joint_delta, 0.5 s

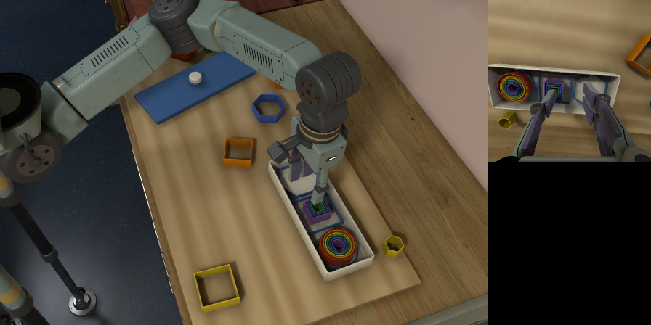R joints -22 106 75 91 73 104 100, 687 -229 986, 0 0 -100, -11 99 0, 47. Torso joints 605. Base. Camera 402 -672 1727, 21 56 -80, 94 -34 1

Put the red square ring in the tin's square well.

R301507459634451492454515 B500500500
